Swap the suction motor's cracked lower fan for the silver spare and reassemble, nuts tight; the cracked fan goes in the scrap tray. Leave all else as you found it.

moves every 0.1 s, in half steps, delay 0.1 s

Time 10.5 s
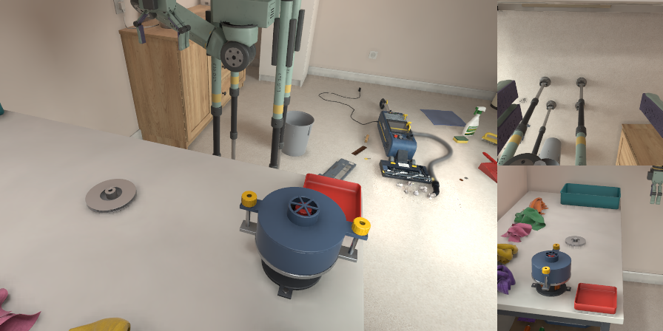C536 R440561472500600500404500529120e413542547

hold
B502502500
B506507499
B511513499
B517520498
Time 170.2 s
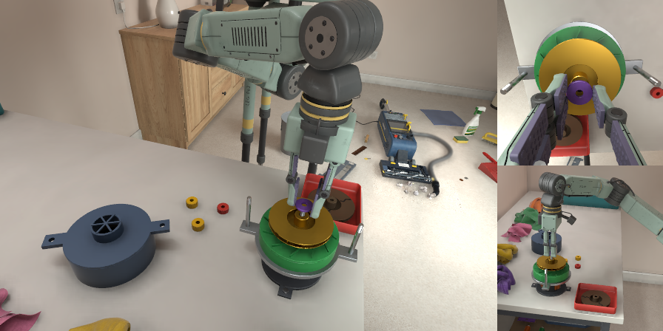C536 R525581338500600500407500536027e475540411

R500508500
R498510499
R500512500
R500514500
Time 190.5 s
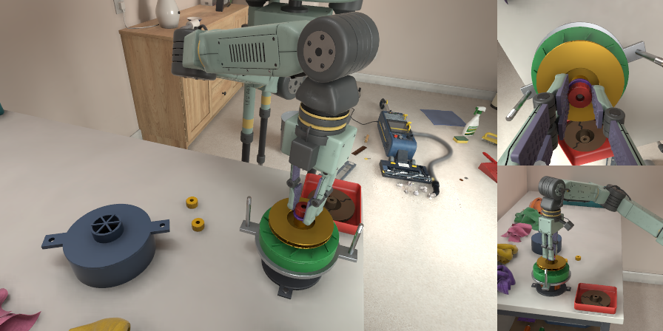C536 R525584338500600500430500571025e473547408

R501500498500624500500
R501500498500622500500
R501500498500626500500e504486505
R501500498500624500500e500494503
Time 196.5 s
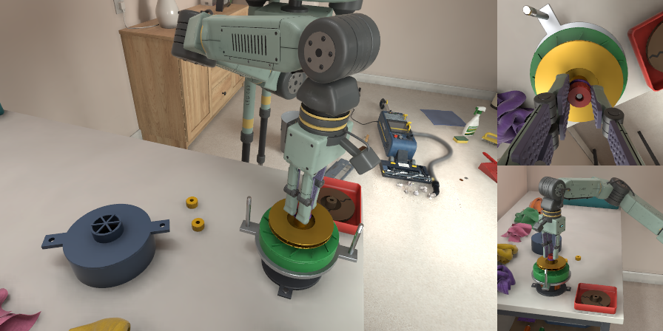C536 R525584339500600501580500560023e474540411

R501500496499620502500e498506499
R498500496499622502500
R498500496499622502500e498504499
R498500496499622502500e500500500
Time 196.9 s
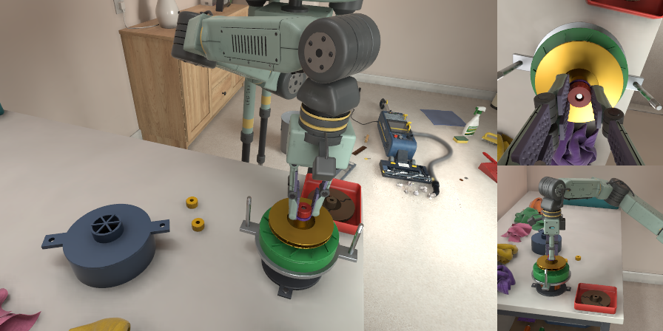C536 R525584339500600501597500477023e474540411

R498500496499622502500e500502500
R498500499500622500500e500502500
R500502500500622500500
R501502498500622500500e501502498
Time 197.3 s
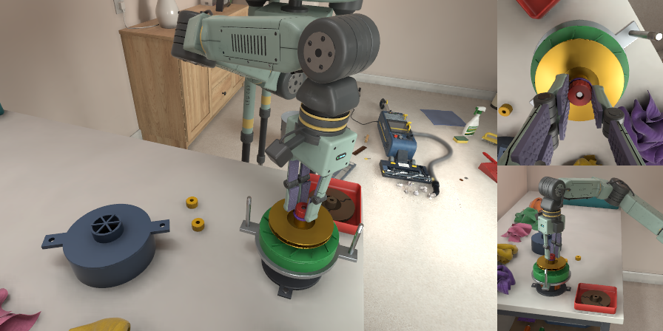C536 R525584338500600500546500411024e474541411

R501502498500618500500
R500502500500602500500
R501500498500564500500e502490504
hold
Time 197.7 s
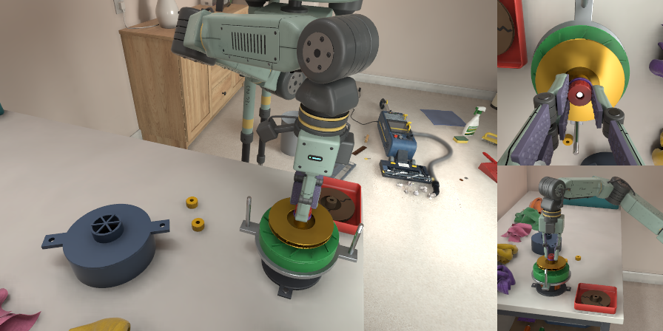C536 R525584338500600500468500405024e475539412

hold
hold
R500500500500500500500
R500500500500498500500
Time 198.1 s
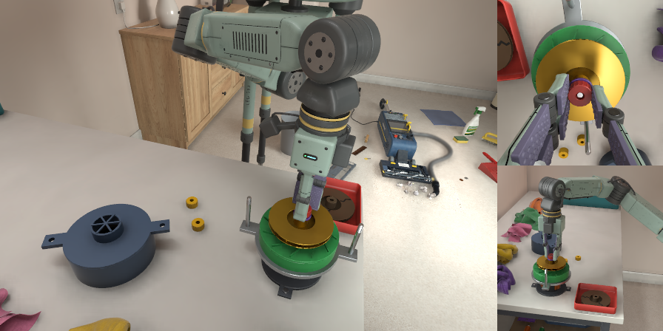C536 R525584338500600500459500409023e475539412

hold
hold
R500500500500500500517
hold
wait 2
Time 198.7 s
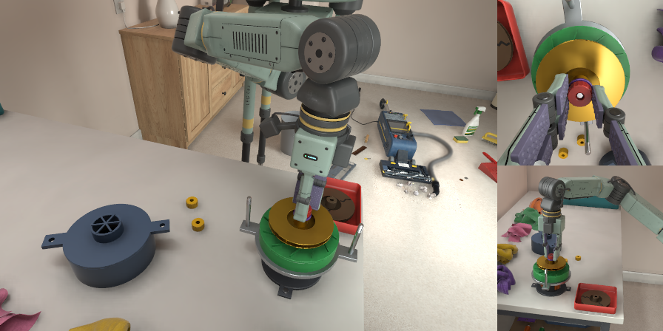C536 R525584338500600500459500409028e475539412

hold
hold
hold
hold
R501488498498486499500
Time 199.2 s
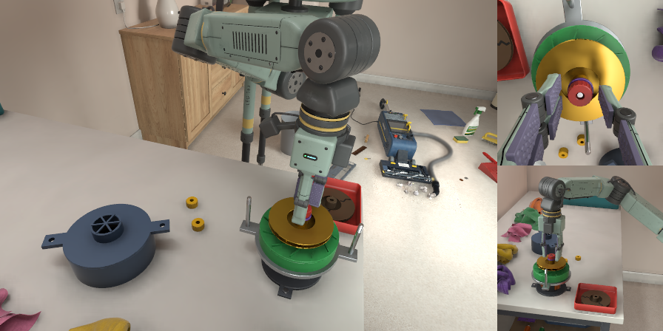C536 R525584338500600500459500409041e475539412

R497476498498466499527
R473466500500446500500
R443466502500432500500
R405478503500426500500
